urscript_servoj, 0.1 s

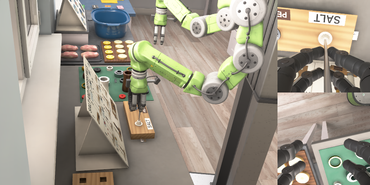R joints 50 -27 74 64 122 145 -18, 319 -483 188, 0 0 -100, 0 100 0, 60, tips 18 -38 146, 18 38 147, -18 38 147, -18 -38 147. L joints -16 -14 30 95 122 145 64, 411 106 115, 1 0 -100, -28 96 0, 2, tips 18 12 147, 18 -6 147, -18 -7 146, -18 5 146. Torso joints 794. Base. Camera 413 1271 887, -1 -86 -51, -100 -4 8
servoj([0.8764, -0.4656, 1.2976, 1.1094, 2.1360, 2.5272, -0.3112]) # right
rq_move(134) # right
set_thumb([0.018, -0.038, 0.146]) # right
set_index([0.018, 0.038, 0.147]) # right
set_middle([-0.018, 0.038, 0.147]) # right
set_ring([-0.018, -0.038, 0.147]) # right
servoj([-0.2722, -0.2360, 0.5264, 1.6641, 2.1256, 2.5373, 1.1111]) # left
rq_move(251) # left
set_thumb([0.018, 0.012, 0.147]) # left
set_index([0.018, -0.006, 0.147]) # left
set_middle([-0.018, -0.007, 0.146]) # left
set_ring([-0.018, 0.005, 0.146]) # left
set_torso([0.794])
set_base([0.000, 0.000, 0.0000])

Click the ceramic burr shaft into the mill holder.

servoj([0.8765, -0.4648, 1.2957, 1.1097, 2.1372, 2.5258, -0.3101]) # right
rq_move(133) # right
servoj([-0.2713, -0.2371, 0.5319, 1.6616, 2.1199, 2.5457, 1.1047]) # left
rq_move(255) # left
set_thumb([0.018, 0.008, 0.146]) # left
set_index([0.018, -0.003, 0.145]) # left
set_middle([-0.018, -0.004, 0.145]) # left
set_ring([-0.018, 0.002, 0.145]) # left
set_base([0.000, 0.000, 0.0002])
